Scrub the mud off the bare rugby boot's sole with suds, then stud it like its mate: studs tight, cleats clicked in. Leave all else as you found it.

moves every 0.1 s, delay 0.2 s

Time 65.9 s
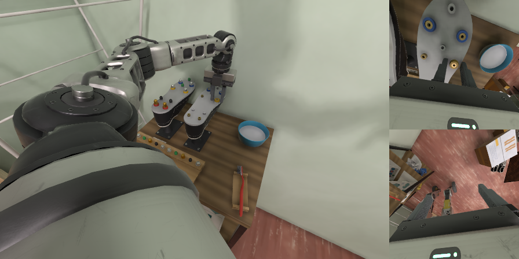C544 R606571216500600500552500415110e581486155 L524595390500600500592500460030e463541351 E558544

L499487500
L493478497500498500500
L484472494500497500500
L469480490500497500500
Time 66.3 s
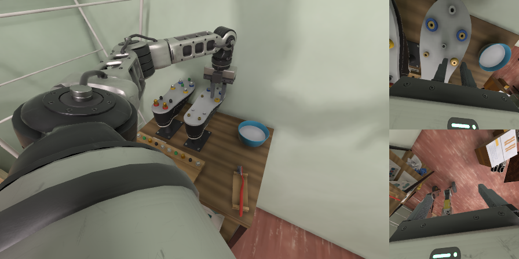C544 R606572216500600500552500415110e581486155 L523590389500600500592500461030e462539351 E558544

L455492485500497500500
L449498483500497500500
L449499483499497500500
L450500483499496500500
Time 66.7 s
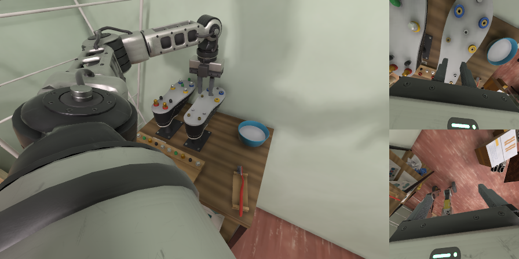C544 R606571216500600500552500415110e581486155 L505584384500600501594500465030e443534347 E558544

L450501483500496500500
L449500483500497500500e460485469
L449500482499497500500e463488466
L450500483499496500500e467487464
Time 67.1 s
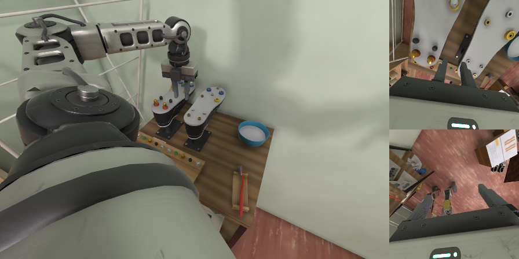C544 R606571216500600500552500415110e581486155 L480584375500600501596500471030e424527334 E558544

L450501483500496501500e471487463
L450504483500497500500e474488461
L451509483499497500500e478493463
L453517484499497501500
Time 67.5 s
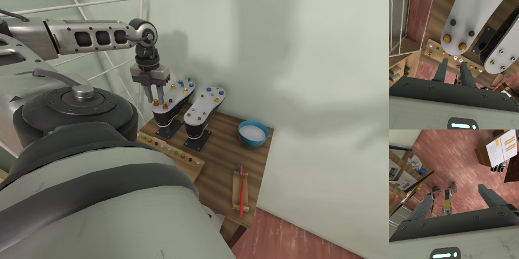C544 R606571216500600500552500415110e581486155 L458586368500600500597500476030e410521318 E558544

L457526486500497500500
L464535488500496500500
L472542491500496500500e495506490
L480547494500497501500e499510501
